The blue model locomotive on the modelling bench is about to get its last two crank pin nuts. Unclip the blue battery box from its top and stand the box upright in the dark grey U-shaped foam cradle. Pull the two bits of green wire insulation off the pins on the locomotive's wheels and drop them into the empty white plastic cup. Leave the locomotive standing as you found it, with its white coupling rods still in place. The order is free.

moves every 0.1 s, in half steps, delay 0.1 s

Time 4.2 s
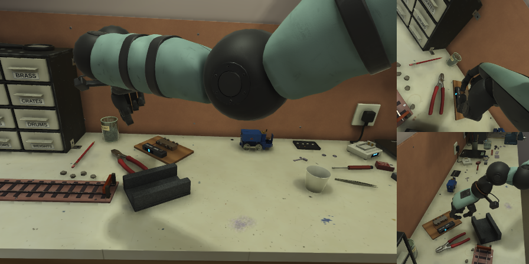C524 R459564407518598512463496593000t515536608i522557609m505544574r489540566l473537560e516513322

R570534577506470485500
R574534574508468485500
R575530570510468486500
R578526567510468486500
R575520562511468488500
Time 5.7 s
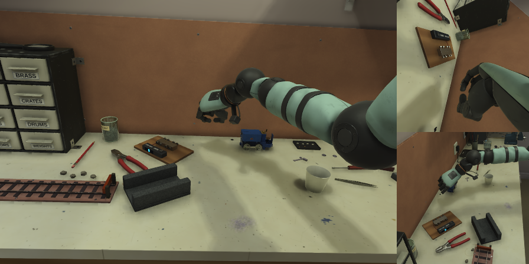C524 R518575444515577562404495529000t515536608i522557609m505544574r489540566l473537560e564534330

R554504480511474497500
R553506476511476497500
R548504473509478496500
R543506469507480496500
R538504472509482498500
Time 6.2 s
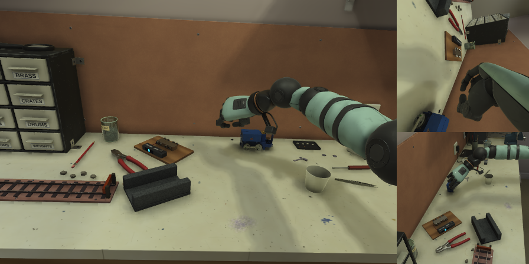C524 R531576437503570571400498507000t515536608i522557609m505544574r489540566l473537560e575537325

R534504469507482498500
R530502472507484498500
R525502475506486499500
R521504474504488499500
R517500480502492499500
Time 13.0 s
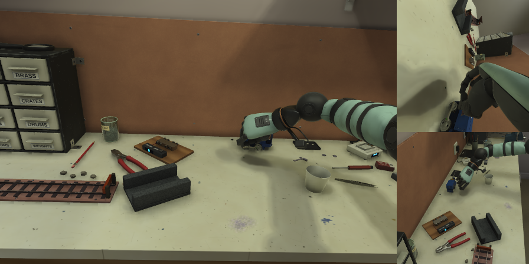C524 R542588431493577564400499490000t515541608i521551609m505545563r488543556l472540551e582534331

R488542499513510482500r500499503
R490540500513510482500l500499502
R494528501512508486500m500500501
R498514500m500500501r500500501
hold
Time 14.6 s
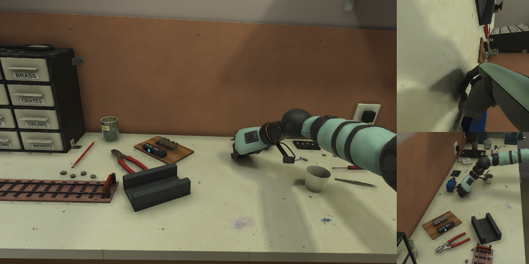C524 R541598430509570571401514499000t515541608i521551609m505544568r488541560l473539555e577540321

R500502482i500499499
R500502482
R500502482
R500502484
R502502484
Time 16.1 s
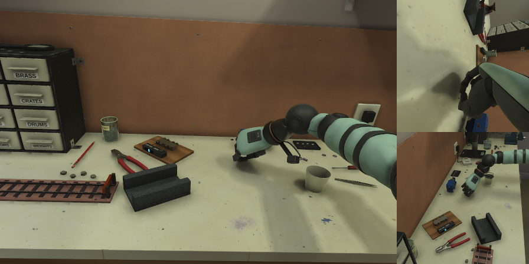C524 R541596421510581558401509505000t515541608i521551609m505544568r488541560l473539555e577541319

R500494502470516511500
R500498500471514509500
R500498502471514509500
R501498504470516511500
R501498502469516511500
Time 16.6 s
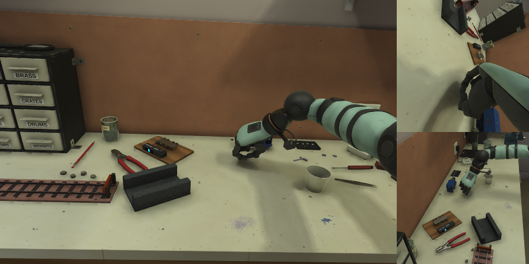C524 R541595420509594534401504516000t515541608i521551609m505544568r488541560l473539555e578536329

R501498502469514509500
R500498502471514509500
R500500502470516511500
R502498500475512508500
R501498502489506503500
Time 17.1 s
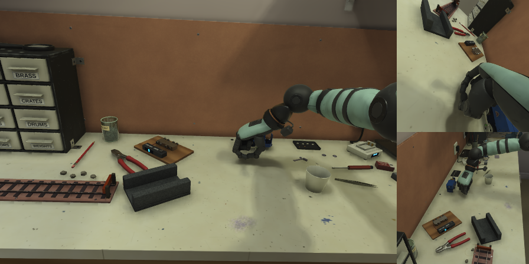C524 R541596420502600503405501531000t515541608i521551609m505544568r488541560l473539555e581523344

hold
Rt501502499
R500500500500500500500
R501498504t501501500m500500501
R500496516t500498500i500502500m500500503r500499502l500499502
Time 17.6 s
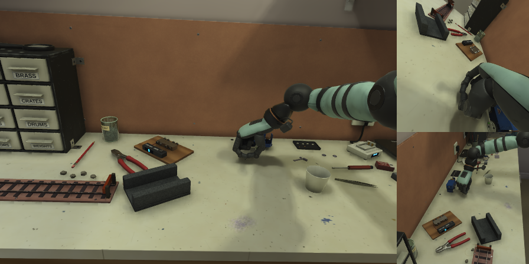C524 R541595420501600500405501533000t515541608i521551609m505544568r488541560l473539555e581523345

R500494527t500495501i500506501m500500505r500499505l500499504
R498492526500498502500t500494501i500507501m500500505r500499505l500499505
R500496516m500500504
R500498508r500500502
Rt501500500i500500499
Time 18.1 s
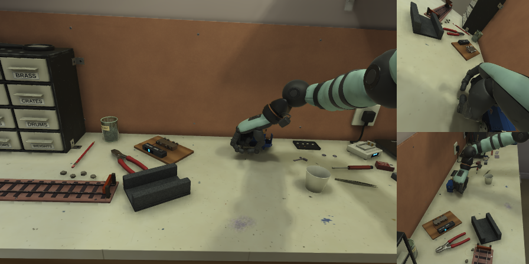C524 R541594425500600500405500532001t515535609i522558610m505544574r489540566l473537560e581516352

Ri500499500
hold
R502504500502498499500
R501512502507494498500
R501518504509492498500
R501520506509490498500
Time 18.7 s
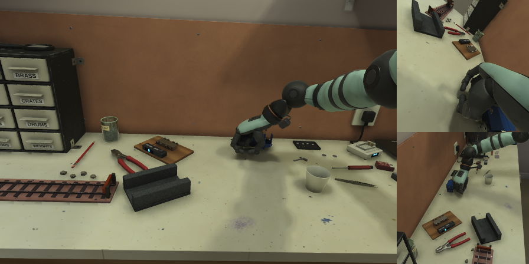C524 R541596425501600503404500529000t516536609i522557610m505544574r489540566l473537560e581516351

R502520507507492498500
R501518504
R500516500502498499500
hold
R500502500500500500500
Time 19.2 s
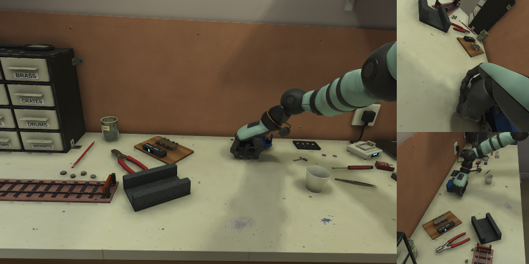C524 R541601427502600507403500524000t516536609i522557610m505544574r489540566l473537560e581514353

Ri500501500
R500500500
Rt500503500i500497500
Rt500505500i500495500
hold
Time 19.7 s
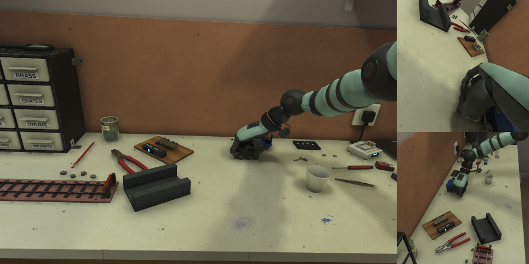C524 R541601427502600507403500524000t516537609i522556610m505544574r489540566l473537560e581514353

Rt500504500i500495500
Rt500501500i500498500
Rt500502498i500497498m500500499r500500499l500500499
Rt501505497i500495497m500500497r500500497l500500498
Rt501507496i500493496l500500497
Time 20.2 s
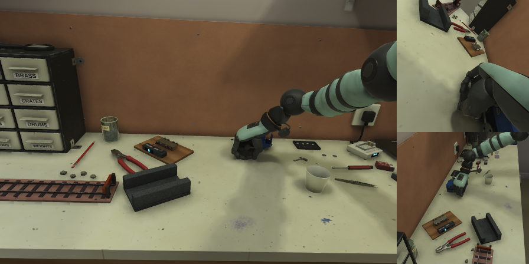C524 R541601427502600507403500524000t516540608i521552610m505544574r489540566l473537559e581514353

Rm500500497r500500497
R500498500m500500497r500500497l500500498
R500496500m500500497l500500498
R500492500m500500497r500500497l500500498
R500488500
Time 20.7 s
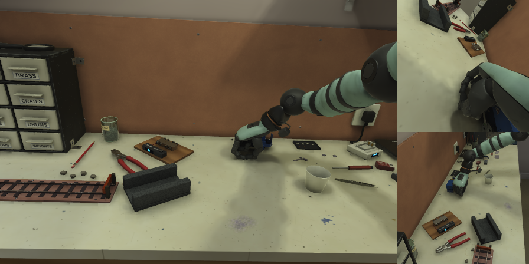C524 R541600427502600507403500524000t515540608i521551610m505544569r489540561l473538556e581514353

R500486500m500500497r500501497l500500498
R500484498
R500480498
R500476498m500500497r500501498l500501498
R500472498
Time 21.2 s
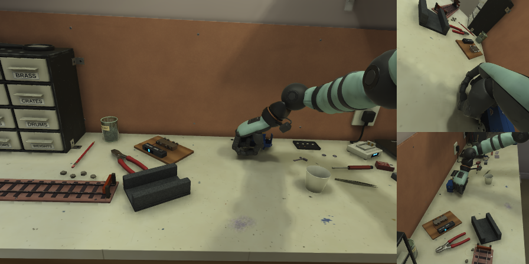C524 R541596426502600507403500524000t515540608i521551610m505544566r488541558l473537554e581517351

R499470496
R501474496
R500486498m500501499r500501499l500501499
hold
hold
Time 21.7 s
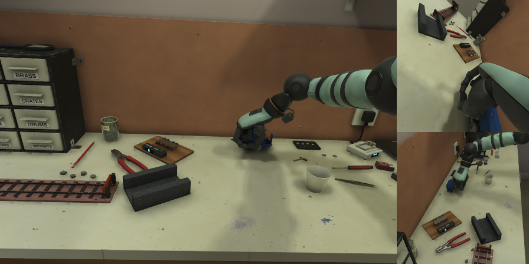C524 R541589426502600507403500524000t515540608i521551610m505545563r488543556l473539551e581518349

hold
R518494486508504502500
R536490470514508501500
R546492454516508500500
R550484455522510501500
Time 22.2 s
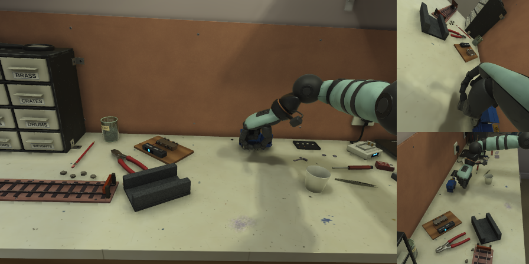C524 R547587420502599516404497529000t515540608i521551610m505545562r488543556l472539551e584529338

R558484448524512502500
R564488442526514502500
R569488439528516503500
R572496433531516501500
R571502437531516501500
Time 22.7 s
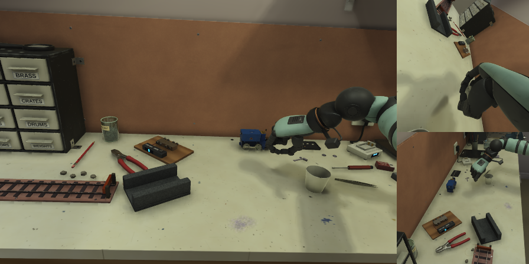C524 R565584406504591540409487539000t515540608i521551610m505545562r488543556l472539551e586545307

R568508441529514501500
R565508446529514501500
R555508454524512502500
R540508463516510500500
R525504481510506500500
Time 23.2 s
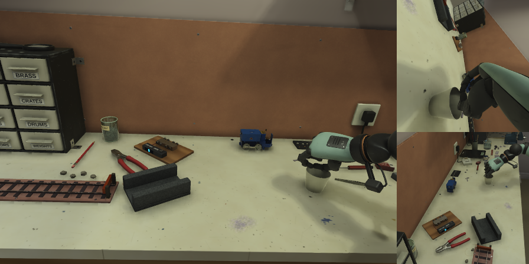C524 R580585393508580559414476545000t515540608i521551610m505545562r488543556l472539551e581549286

hold
R502500500
hold
hold
hold
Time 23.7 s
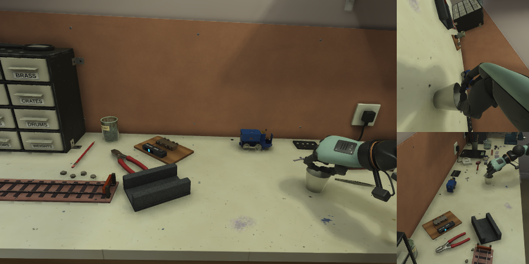C524 R582585392509579561415475545000t515540608i521551610m505545562r488543556l472539551e579549283

R500496500t501504498i500496497l500501500
R500494500t500501500i500499500l500501500
R500494500t500499500i500501500l500499500
R500496500l500499500
R500496500t500496500i500505500m500499505r500498504l500498503
R500496500t500493500i501508500m500499506r500497506l500499505
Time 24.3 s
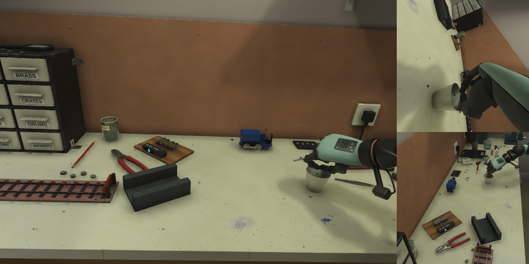C524 R582584392509579561415475545000t515539609i521552610m505545562r488543556l472539551e579549283

R500496500t500490501i501510500m500500507r500498508l500500506
R500494502t500488500i501511500m500500506l500499505
R500494502t500488500i501511500m500500505r500500504l500499504
R500496500t500489501i501511500m500499504r500500503
R500496498t500489500i501511500l500500501
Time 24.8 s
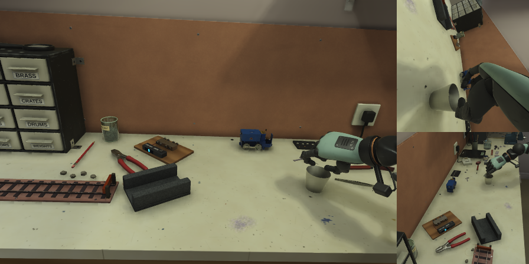C524 R582582392509579561415475545016t515524609i523568610m505544572r489540564l473537559e579549283

R500494500t500493500
R500494500
R500496500i500501500
R500496500
R500496500
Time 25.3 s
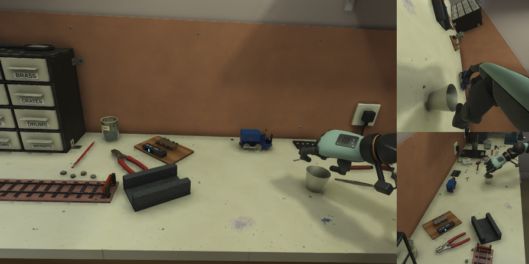C524 R582581392509579561415475546029t515516609i524577610m505543574r489540566l473537559e579549283

R500496500
hold
hold
hold
R480498530504488491500t500502500i499496500
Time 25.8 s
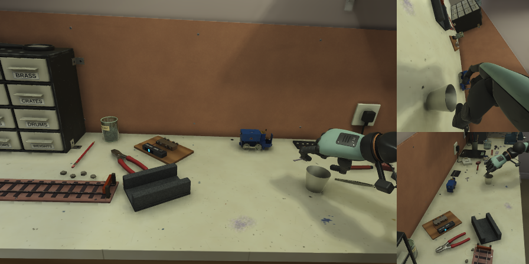C524 R582581392509579561415475545029t515516609i524577610m505543574r489540566l473537559e579549283

R459496558508476483500t500506500i499493500
R451494574509472482500t500509500i499490500
R450498570509470480500t500511500i499489500
R449502574509470480500t500510500i499489500
R449510572509470480500
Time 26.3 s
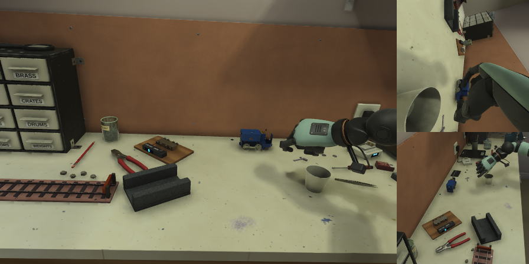C524 R569580410506572569403489520011t515527609i522563610m505543574r489540566l473537559e585546300

R449524572509470480500t500505499i499495499
R449534572509470482500t500504499i499496499
R452536569511472482500i500499500
R458534562510474484500t501501498i500493497m500500499r500500499l500500499
R466530547505478487500t500498500i500499500m500500501r500499500l500500501
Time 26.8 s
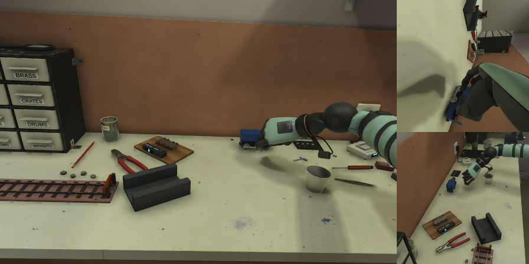C524 R555588430498565576400506493001t515534608i522557609m505543574r489540566l473537559e586539322

R477520535505486489500t500501500
R486512517503492495500t500504500i500498500m500500501l500500501
Rt501512495i499490494m500500497r500501498l500500498
Rt500502501i500501501m500501500r500501500l500500499
hold
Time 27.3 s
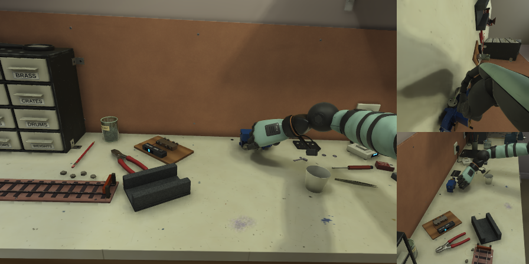C524 R552591435496564577402511486000t516539606i521550606m505543573r489540565l473537559e585535328

Rt500496502i501507503m500500502r500500501l500500501
R501506502
R501510504498502500500t500499500
R501510506
R501512506
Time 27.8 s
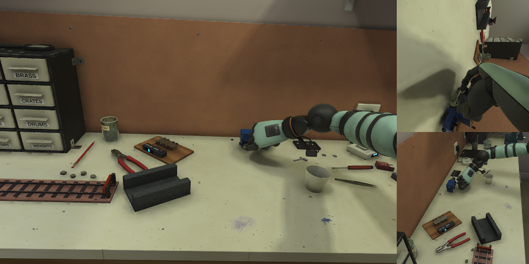C524 R552593435497564577402511486000t516535608i522557609m505543575r489540566l473537559e585535329

R502512507
R501512506
hold
hold
hold
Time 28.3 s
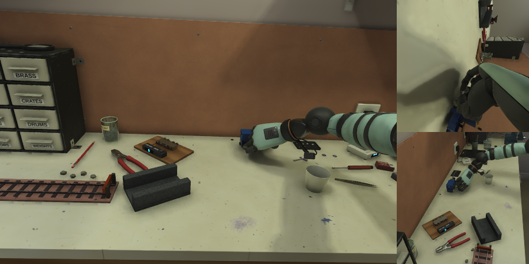C524 R552595437497564577402511487000t516535608i522557609m505543575r489540566l473537559e585533331

R500506508
R501510515502500500500
R500506518
R499506512
R500500510
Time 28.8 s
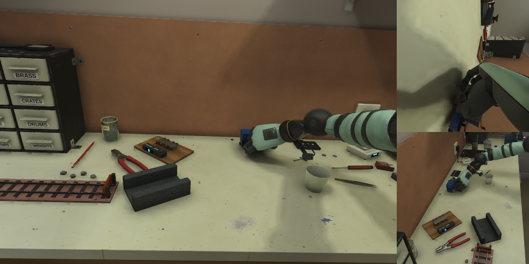C524 R552596440496563577401511487000t516535608i522557609m505543575r489540566l473537559e586530335

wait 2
Rt500502500i500499500
Rt500505500i500495500
Rt500505500
Rt500504500i500495500
Rt500499500i500499500
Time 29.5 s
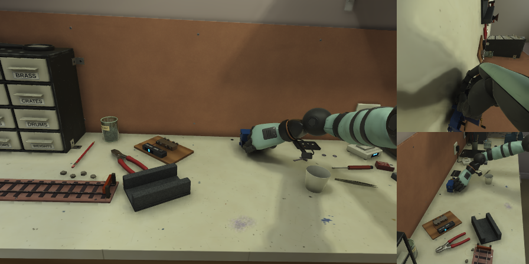C524 R552596440496564577401511487000t516539608i521554609m505543575r489540566l473537559e586530336

Rt500502498i500497498m500500499r500500499l500500499
Rt501506496i500494496m500500497r500500497l500500498
Rt501510495i499491494l500500497
Rm500500497r500500497
R500500500498500500500m500500497r500500497l500500498
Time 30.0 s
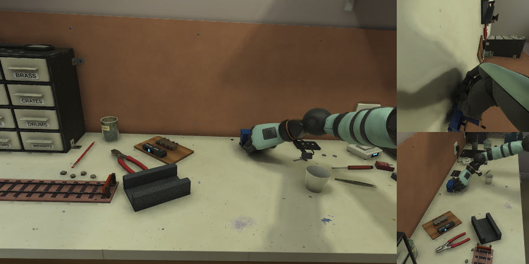C524 R552597440496564577401511487000t515540608i521552609m505544572r489540564l473537558e586530336

R500500500492500500500m500500497l500500498
R500498500485500501500t502509495m500500497r500500497l500500498
R500498500484500500500m500500497r500501497l500500498
R500500498482500500500
R500498498484500500500m500500497r500501497l500501498
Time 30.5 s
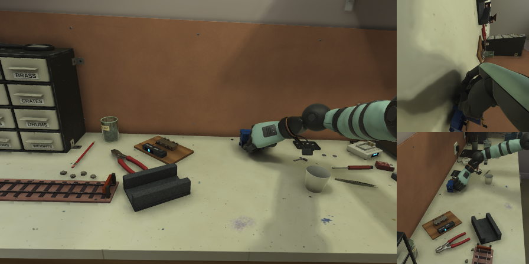C524 R552597440496570571401509486000t515541608i521552609m505544568r489541559l473537555e586527340

R500498498485500501500
R499500498485500501500m500500497r500501498l500501498
R500498500486500499500
R500500498486500499500
R501502496485500501500i499491494m500501499l500501499
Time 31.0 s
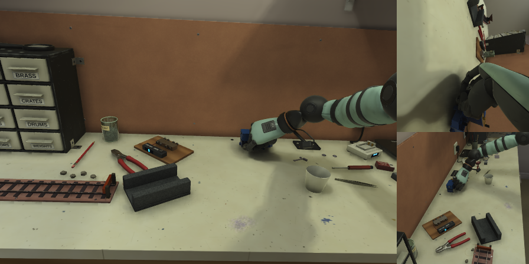C524 R552596439497579561402508484000t515541608i521552609m505544564r488542556l473539552e587521347

R499498494
R500496492
R499496479
R501484480504500499500
R501480478508500500500
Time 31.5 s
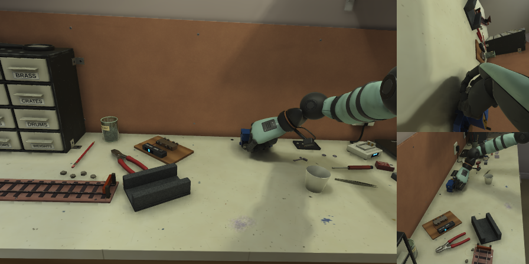C524 R552595436497583556402507484000t515541608i521552609m505545563r488542556l472539551e587523344

R501476480512500501500
R500472484514500501500
R500474484512500501500
R500484492508500500500
hold
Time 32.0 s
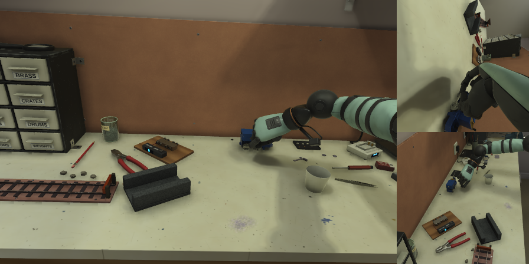C524 R552589431496577564401508485000t515541608i521552609m505545563r488542556l472539551e587531334

hold
hold
R518494476499512506500
R537486449499524512500
R548488431498528516500
